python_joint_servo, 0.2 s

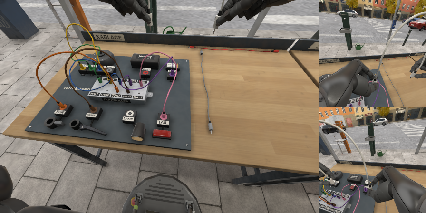R joints 135 52 -94 110 97 -56 84, 503 -90 299, 5 67 -74, 100 -7 0, 1, tips 15 36 124, 16 59 126, 7 45 63, -10 43 56, -22 42 51. L joints 117 50 -72 110 89 -68 85, 502 89 299, 4 -67 -75, -100 -7 0, 1, tips 14 -35 124, 16 -58 126, 7 -45 63, -10 -43 56, -22 -41 52. Torso joints 188. Base. Camera 148 10 420, 57 9 -82, 12 -99 -2
right.servo_j([2.355, 0.905, -1.642, 1.916, 1.689, -0.978, 1.468])
right.gripper.move(0.001)
right.move_thumb(0.015, 0.036, 0.124)
right.move_index(0.016, 0.059, 0.126)
right.move_middle(0.007, 0.045, 0.063)
right.move_ring(-0.010, 0.043, 0.056)
right.move_little(-0.022, 0.042, 0.051)
left.servo_j([2.050, 0.877, -1.250, 1.913, 1.558, -1.188, 1.475])
left.gripper.move(0.001)
left.move_thumb(0.014, -0.035, 0.124)
left.move_index(0.016, -0.058, 0.126)
left.move_middle(0.007, -0.045, 0.063)
left.move_ring(-0.010, -0.043, 0.056)
left.move_little(-0.022, -0.041, 0.052)
torso.move(0.188)
base.move(0.000, 0.000, 0.000)

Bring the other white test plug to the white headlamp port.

right.servo_j([2.353, 0.905, -1.642, 1.913, 1.690, -0.976, 1.464])
right.gripper.move(0.000)
right.move_thumb(0.016, 0.046, 0.121)
right.move_index(0.017, 0.049, 0.123)
right.move_middle(0.007, 0.045, 0.064)
right.move_little(-0.021, 0.042, 0.052)
left.servo_j([2.049, 0.874, -1.251, 1.909, 1.556, -1.187, 1.475])
left.gripper.move(0.000)
left.move_thumb(0.014, -0.045, 0.121)
left.move_index(0.017, -0.048, 0.123)
left.move_middle(0.007, -0.045, 0.064)
base.move(-0.027, 0.044, 0.001)
